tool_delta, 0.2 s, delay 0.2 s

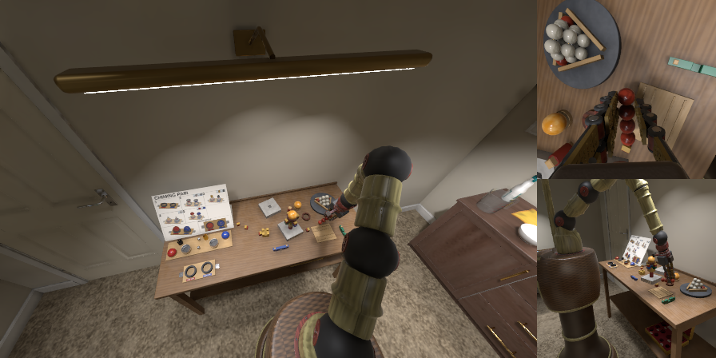R 378 952 620, -5 96 28, 51 27 -82, 24. Camera 1059, 0 71 71, 100 0 0

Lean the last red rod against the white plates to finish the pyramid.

R537459489504521453490
